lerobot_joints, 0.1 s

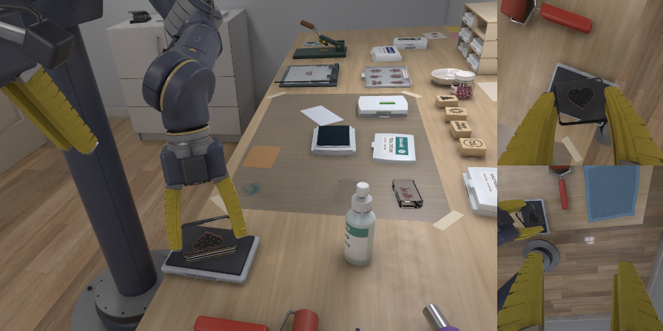R joints 80 50 -75 83 123 -119 61, 652 -405 264, 0 0 -100, 19 -98 0, 110. L joints 58 -13 -68 48 72 -89 38, 664 -200 43, 17 -17 -97, -69 -72 0, 79. Camera 1021 -518 447, -54 67 -51, 81 58 -10
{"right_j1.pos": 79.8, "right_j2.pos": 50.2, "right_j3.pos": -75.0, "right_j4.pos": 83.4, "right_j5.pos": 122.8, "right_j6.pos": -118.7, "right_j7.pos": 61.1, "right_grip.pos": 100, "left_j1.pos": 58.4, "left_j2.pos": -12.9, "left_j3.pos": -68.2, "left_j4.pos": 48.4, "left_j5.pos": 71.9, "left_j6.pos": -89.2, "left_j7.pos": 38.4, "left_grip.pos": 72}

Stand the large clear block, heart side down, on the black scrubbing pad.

{"right_j1.pos": 79.8, "right_j2.pos": 50.2, "right_j3.pos": -75.0, "right_j4.pos": 83.4, "right_j5.pos": 122.8, "right_j6.pos": -118.7, "right_j7.pos": 61.1, "right_grip.pos": 100, "left_j1.pos": 58.0, "left_j2.pos": -13.0, "left_j3.pos": -68.4, "left_j4.pos": 47.5, "left_j5.pos": 71.2, "left_j6.pos": -88.0, "left_j7.pos": 37.5, "left_grip.pos": 64}
